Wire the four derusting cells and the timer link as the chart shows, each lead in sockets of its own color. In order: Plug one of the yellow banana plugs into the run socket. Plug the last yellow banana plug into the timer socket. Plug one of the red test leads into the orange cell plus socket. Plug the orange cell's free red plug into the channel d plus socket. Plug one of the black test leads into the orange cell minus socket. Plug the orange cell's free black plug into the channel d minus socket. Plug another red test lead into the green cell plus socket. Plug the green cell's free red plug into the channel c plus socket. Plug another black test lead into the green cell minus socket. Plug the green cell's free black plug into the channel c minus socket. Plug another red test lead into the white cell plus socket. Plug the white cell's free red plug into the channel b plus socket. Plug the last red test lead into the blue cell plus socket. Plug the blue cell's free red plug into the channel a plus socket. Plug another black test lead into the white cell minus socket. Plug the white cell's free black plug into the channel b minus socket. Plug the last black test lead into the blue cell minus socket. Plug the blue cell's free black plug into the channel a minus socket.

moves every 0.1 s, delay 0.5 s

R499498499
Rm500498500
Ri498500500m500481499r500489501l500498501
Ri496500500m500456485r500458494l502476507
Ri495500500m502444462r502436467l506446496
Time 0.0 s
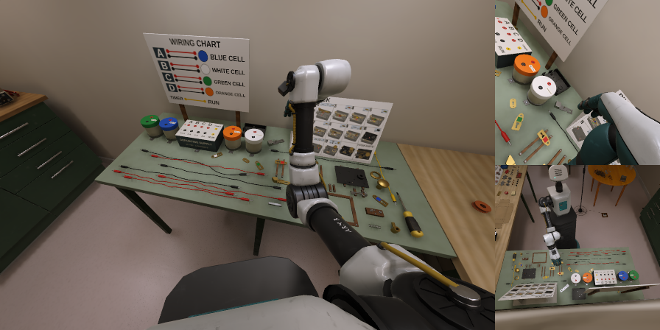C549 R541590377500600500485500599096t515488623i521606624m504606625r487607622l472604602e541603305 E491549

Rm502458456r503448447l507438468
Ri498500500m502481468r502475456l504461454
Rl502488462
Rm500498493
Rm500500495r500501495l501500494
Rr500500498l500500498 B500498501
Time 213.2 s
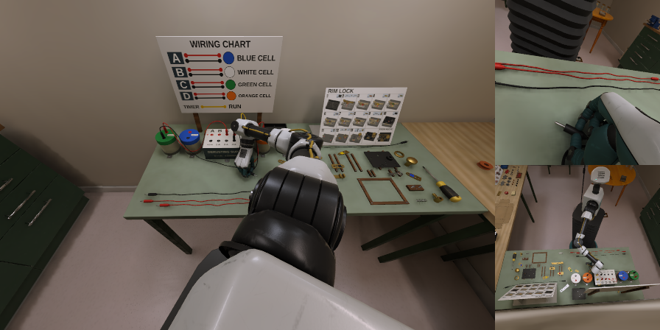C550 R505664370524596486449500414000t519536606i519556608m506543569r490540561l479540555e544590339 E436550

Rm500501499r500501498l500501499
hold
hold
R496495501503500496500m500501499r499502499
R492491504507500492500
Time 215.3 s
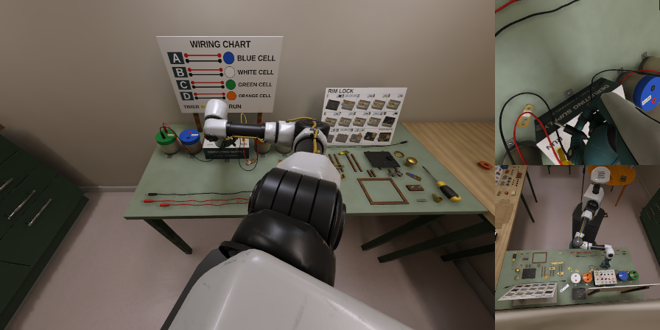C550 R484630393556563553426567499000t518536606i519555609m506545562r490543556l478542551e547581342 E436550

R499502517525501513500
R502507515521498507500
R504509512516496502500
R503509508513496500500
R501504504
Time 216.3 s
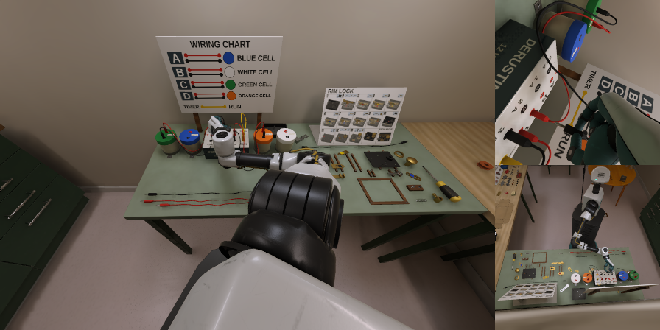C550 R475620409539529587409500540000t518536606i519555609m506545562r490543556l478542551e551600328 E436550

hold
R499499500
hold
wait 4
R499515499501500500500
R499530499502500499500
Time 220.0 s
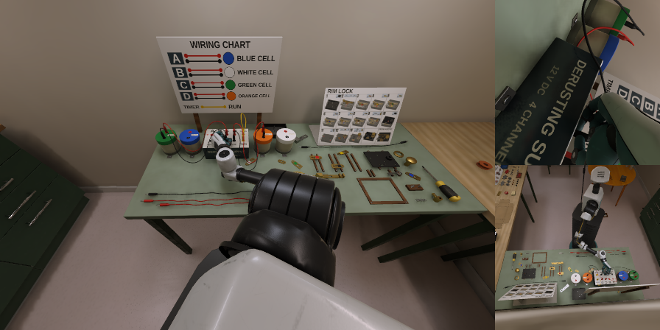C550 R475640410538527588408499540000t512536606i519556609m506545562r490543556l478542551e544615317 E436550

R499468501m500500506r500500504
R499484500499500500500m500500505l500500503
Rt501501500m500500503r500500502l500500502
Rm500500503r500500502l500500502
Rr500500502
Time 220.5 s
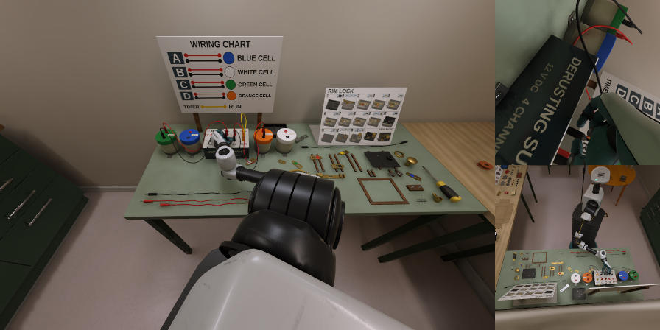C550 R475636410539527588408500540008t515530607i518563608m506544568r490542559l478540554e546614317 E436550

Rr500500502
Rt500490500i499509499
R499497499t499487500i498512500r500499501
R498496498t499488500i498511500
R497495496m499501501
R496495492
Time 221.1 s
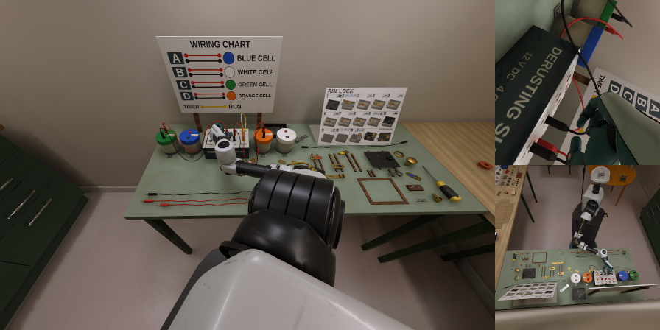C550 R475630410539528588408500540006t517532606i518562608m506543574r490541564l478539559e548609322 E436550

R493493485
R490489479m500500499
R487482474
R490481469500500497500
R501488461498502489500
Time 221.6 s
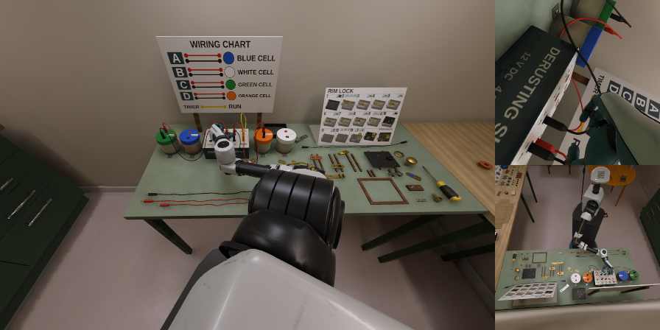C550 R474629410538527588408500540024t516520606i516574608m506543575r490540566l478539559e548609322 E436550

R514499453495504480500
R524508446491505473500
R529511442487504471500
R532514439483503470500
R532514439480500470500
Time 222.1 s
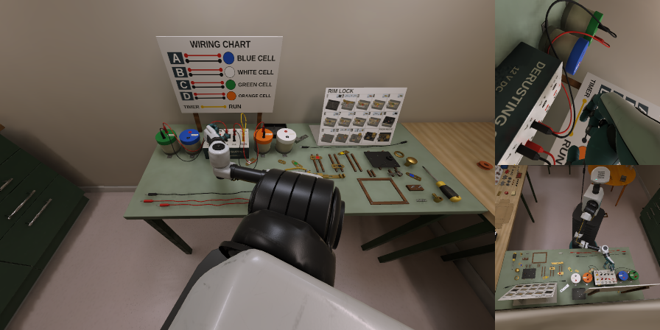C550 R470624400539527588408501540025t516519606i516575608m506544575r490540566l478539559e546613318 E436550

R532514440477498471500
R530512444477496474500
R526511450477494477500
R522509457479493481500
R518507464482494484500
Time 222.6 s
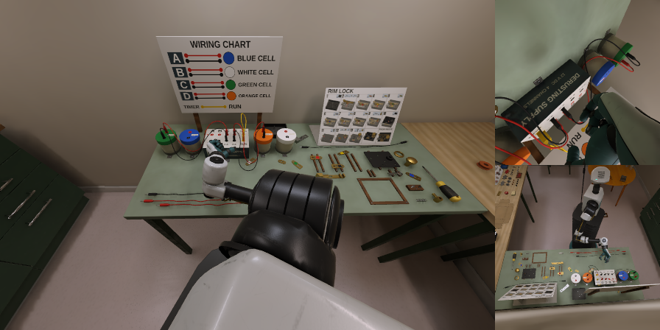C550 R482627375553522582419542541025t516519606i516575608m506544575r490540566l478539559e545623301 E436550

R513505473486495488500
R507503484
hold
hold
hold
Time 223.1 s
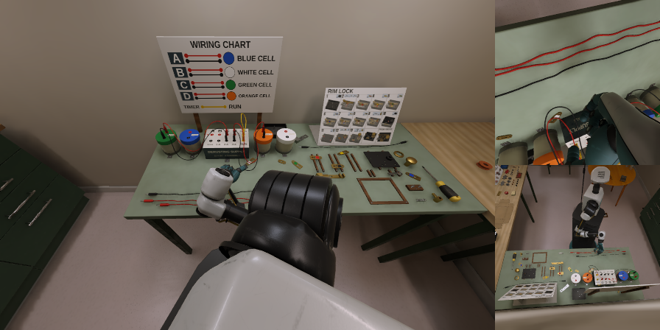C550 R495633350556528578442581512025t516519606i516575608m506544575r490540566l478539559e543629281 E436550

hold
hold
R498499499
hold
hold
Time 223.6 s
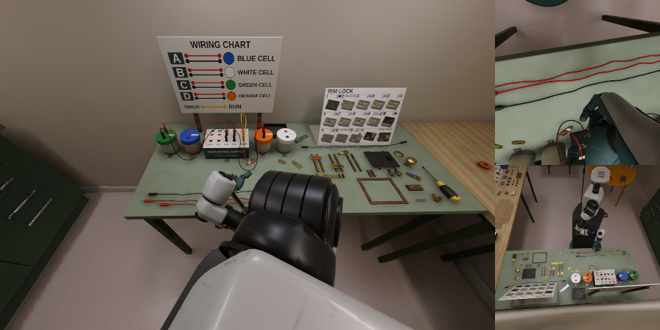C550 R499635343556532577451587499025t516519606i516575608m506544575r490540566l478539559e542630276 E436550

R498499500
hold
hold
B499500497
B497499485
B494497468
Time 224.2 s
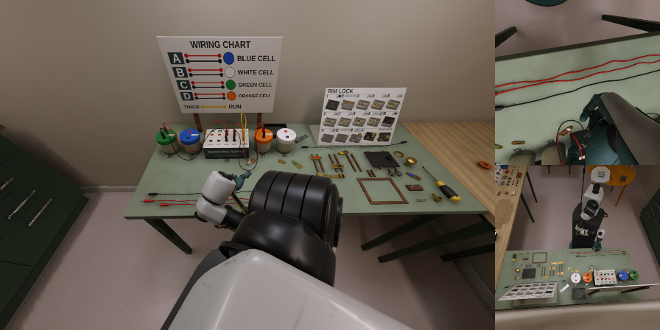C550 R499635343556532576451587499025t516519606i516575608m506544575r490540566l478539559e542630276 E436550

B491495451
B488494441
B487495438
B489495444
B491496456
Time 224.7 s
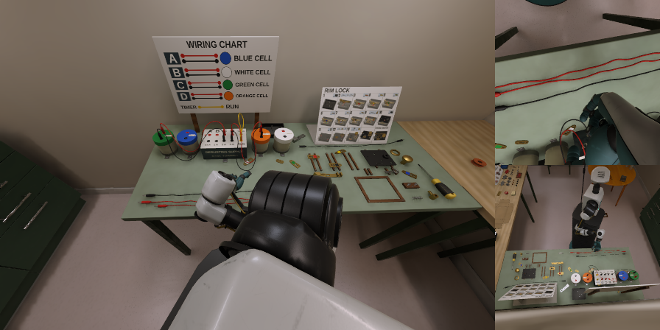C550 R499635343556532576451587499025t516519606i516575608m506544575r490540566l478539559e541630276 E436550

B495498474
hold
hold
hold
hold
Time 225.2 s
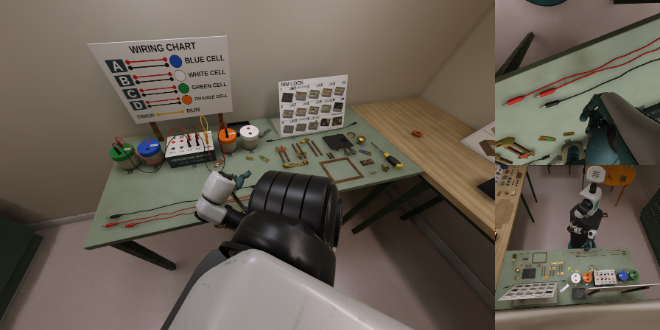C550 R499635343556532577451587499025t516519606i516575608m506544575r490540566l478539559e539630276 E436550

hold
hold
hold
hold
hold
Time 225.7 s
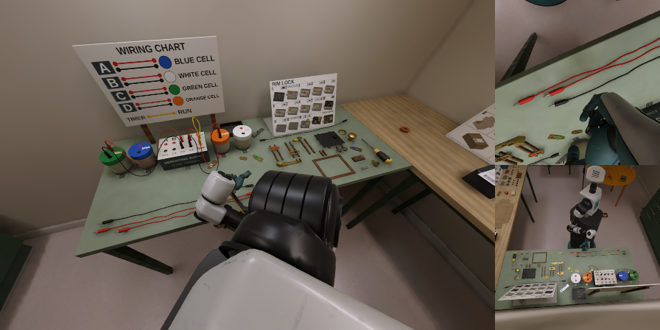C550 R499635343556532576451587499025t516519606i516575608m506544575r490540566l478539559e542631276 E436550

R497502500496496499500
R497507502492492497500
R496511503488488495500
R496514503486485494500
R494516503482480492500
R494518503480477490500
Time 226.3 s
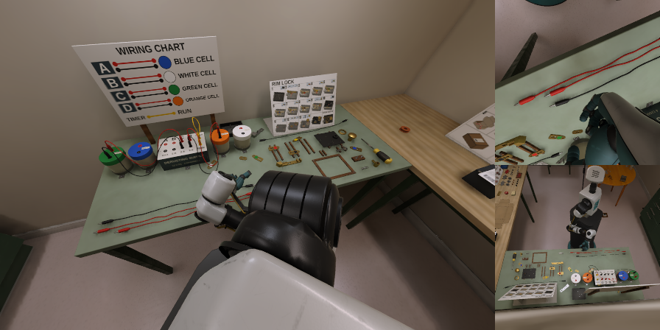C550 R499635343556532576451587499025t516519606i516575608m506544575r490540566l478539559e542630276 E436550

R493519503477475488500
R494519502474475487500
R495516500472477486500
R497514499470480486500
R498510497468484488500
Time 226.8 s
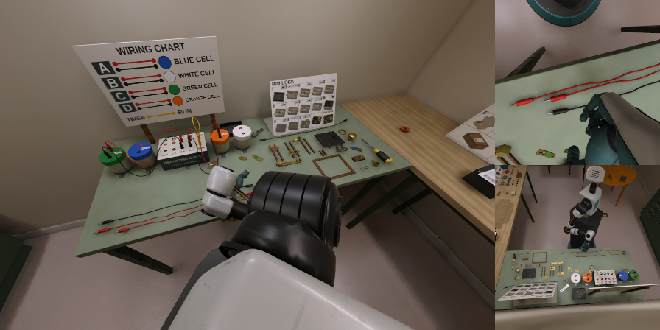C550 R497641345542543579461588473025t516519606i516575608m506544575r490540566l478539559e549626288 E436550

R500507497467488489500
R501504496466492492500
R501502496466496494500
R502499496469500497500
R502499496472503499500
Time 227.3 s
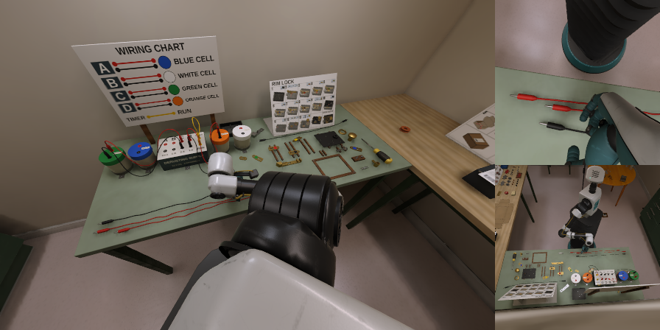C550 R495651346525568569498571430025t516519606i516575608m506544575r490540566l478539559e555610314 E436550

R502498496477504501500
R501497496481505502500
hold
R500498498495502501500
hold
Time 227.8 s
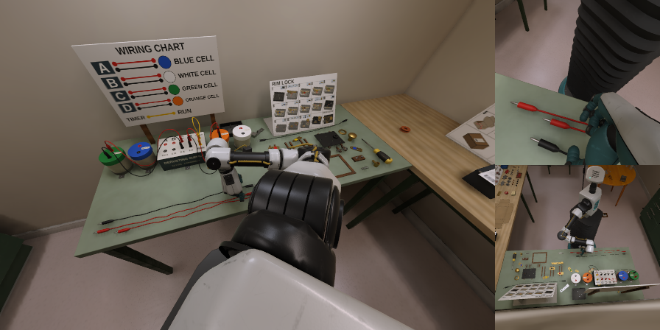C550 R496654343528592529515525404025t516519606i516575608m506544575r490540566l478539559e551596332 E436550

hold
hold
hold
hold
R500499499
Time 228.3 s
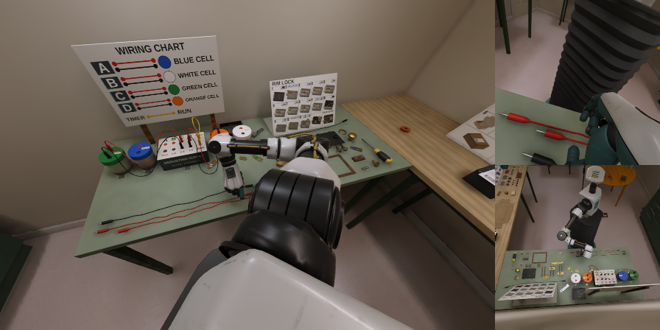C550 R497653340528596503510500400025t516519606i516575608m506544575r490540566l478539559e549591336 E436550

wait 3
R506506501500499500500t501504500i501495500
R512513502
R516519503500498500500i501495500
R514519503501498500500t500502500i500495500
R509517502i500495500
R504515500t500503500
R500510499t500503500
